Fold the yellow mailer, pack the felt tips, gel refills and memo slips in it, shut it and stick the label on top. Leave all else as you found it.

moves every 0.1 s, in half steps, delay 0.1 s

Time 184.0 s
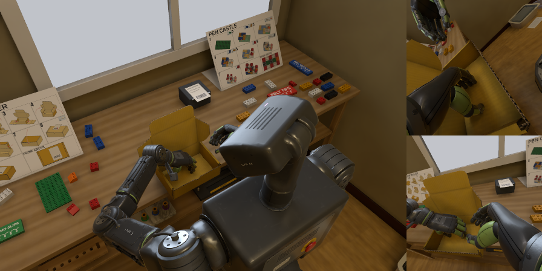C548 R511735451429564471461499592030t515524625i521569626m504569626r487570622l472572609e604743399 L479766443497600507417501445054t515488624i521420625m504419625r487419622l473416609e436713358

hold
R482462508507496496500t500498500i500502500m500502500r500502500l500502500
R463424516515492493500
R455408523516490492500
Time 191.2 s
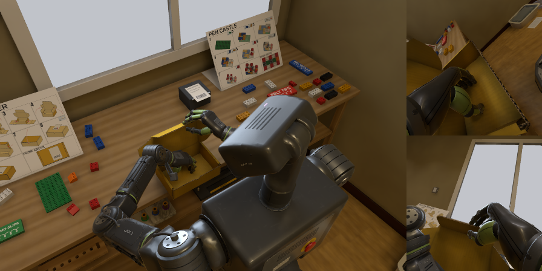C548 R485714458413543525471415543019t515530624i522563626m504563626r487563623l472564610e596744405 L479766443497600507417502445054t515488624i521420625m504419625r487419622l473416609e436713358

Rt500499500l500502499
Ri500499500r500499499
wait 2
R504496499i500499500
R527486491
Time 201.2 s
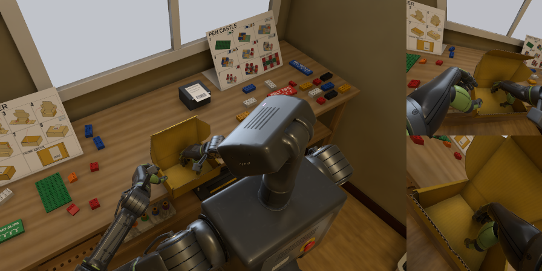C548 R487764447496600503420495559048t516516625i521579625m504580625r487581622l472582609e580740416 L460731416554564554571500429030t515476625i521430625m504431626r487430622l472428609e422710302

R487502498512520511500t500514497i500491499m500494499r500495500l500496500 L464480461
R487502500510520511500t500501500i500499500m501500500 L484490482
R487502500510520511500t500509499i500494499m500496500r500496500l500495500 L499496496
R487500500512520511500t500497502i500500501m500501501e493504485
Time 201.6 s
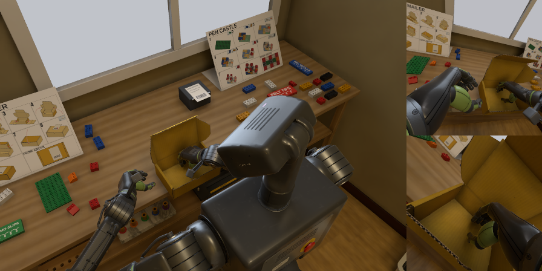C548 R483764447489599512430484570030t516528623i521571625m504575624r487575622l472578609e577743410 L452727408555564554571500429030t515476625i521430625m504431626r487430622l472428609e420698292

R487500498512520511500t500508499i500494500m500498500r500496500l500495500e494498502
R487500500512520511500t499496501i500500501m500496500r500497500e494498506
R490500501507514508500e491498503
R491498509503506503500t500497501i501500500m500501500e489496506
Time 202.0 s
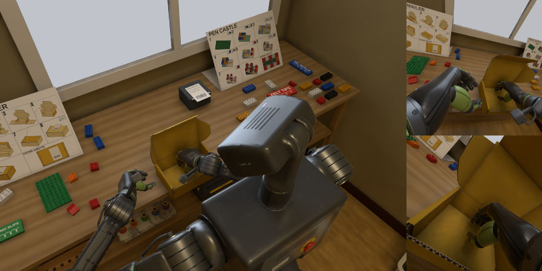C548 R480765448484596523443472577026t515530623i521568625m504573625r487571622l472572609e576744409 L452727408555564554571500429030t515476625i521430625m504431626r487430622l472428609e420698292

R491498516t500498501i500501500m500498501e488496508
R491498516e488496508
R488498521i500501500m500497500e485494511
R481498532t500499500e478490516
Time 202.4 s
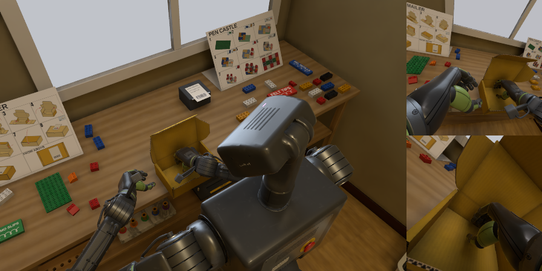C548 R477765451483596524446470578030t515525625i521569626m504570626r487570622l472572609e573743410 L452727408555564554571500429030t515476625i521430625m504431626r487430622l472428609e420698292

R476498542e473486520
R474496542501502502500e471484520
R475496544
R474496542
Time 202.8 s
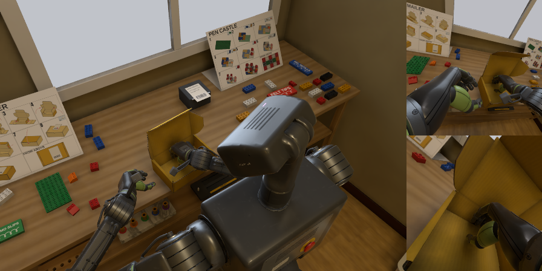C548 R472765459483595525446470579030t515524625i521569625m504569625r487570622l472572609e568740414 L452727408555564554571500429030t515476625i521430625m504431626r487430622l472428609e420698292

R474498542500500500500
R474498542
R481496532
R492496515
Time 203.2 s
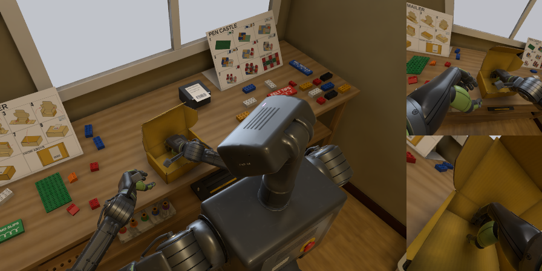C548 R466765468483596524446470579030t515524625i521569625m504569625r487570622l472572609e561736418 L452727408555564554571500429030t515476625i521430625m504431626r487430622l472428609e420698292

R504496499
R514494485
R515494482
hold
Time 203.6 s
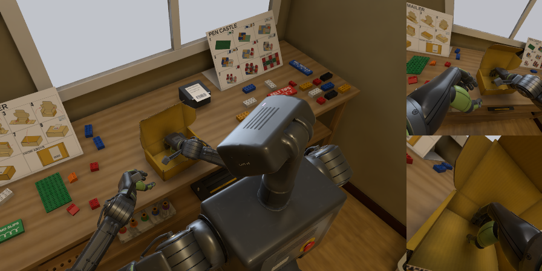C548 R466764469483595525446470579030t515524625i521569625m504569625r487570622l472572609e561736418 L452727408555564554571500429030t515476625i521430625m504431626r487430622l472428609e420698292

R503498497
hold
hold
hold
hold
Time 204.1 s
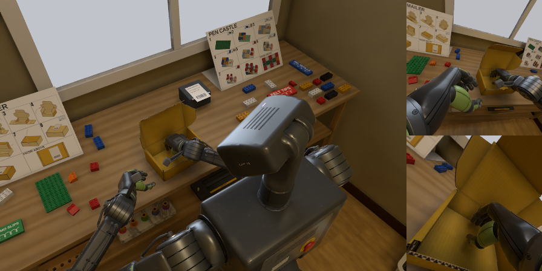C548 R466764467483595525446470579030t515524625i521569625m504569625r487570622l472572609e562737418 L452727408555564554571500429030t515476625i521430625m504431626r487430622l472428609e420698292

R506496498 L504496499
hold
hold
hold
R524474503497514505500t500489500i500511500m500512500r500511500l500511500e508498506
